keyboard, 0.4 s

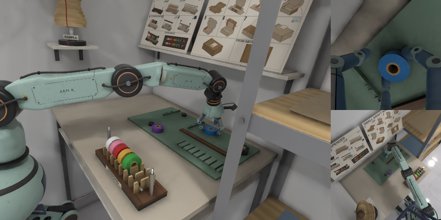R 257 416 855, 19 94 29, -51 34 -79, 62, tips 0 -38 146, 34 19 147, -35 20 146. Base. Camera 450, 3 37 93, 100 -8 0

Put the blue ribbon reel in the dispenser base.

> a18 r17 s7 q2 x28 thumb 0 0 1 index 1 0 0 middle -1 -1 0
